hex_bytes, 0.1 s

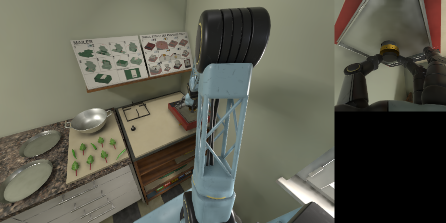R 197 582 792, 13 84 52, -97 -1 26, 36, tips 0 -32 175, 30 94 176, 0 27 178, -30 94 176. Camera 724, 0 63 78, 100 0 0

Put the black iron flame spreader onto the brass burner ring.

8007FF800800800800DD6800800800800800800800800800800800800
